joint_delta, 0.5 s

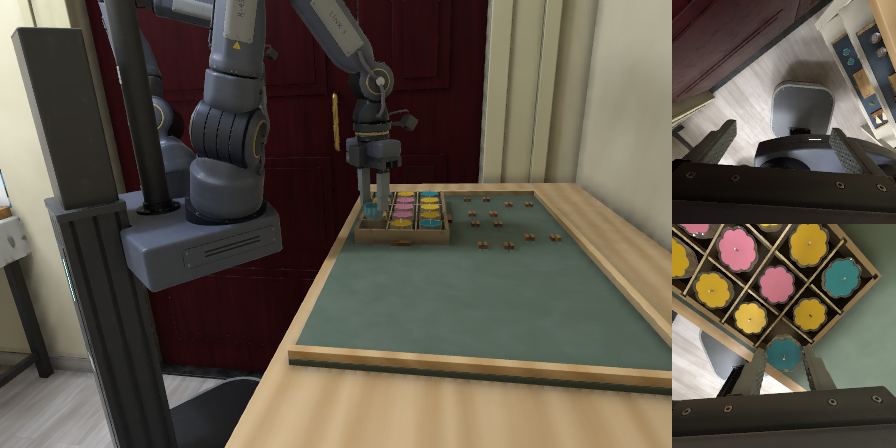R joints -41 12 -73 131 -10 35 -18, 278 -346 935, 0 0 -100, -9 -100 0, 43. L joints -32 -2 -7 117 -19 75 32, 308 163 1097, 0 0 -100, 0 -100 0, 110. Torso joints 536. Base. Camera -286 -938 1166, 59 74 -32, 77 -63 -5

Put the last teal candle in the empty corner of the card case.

R624554595513572433429490 B500500500
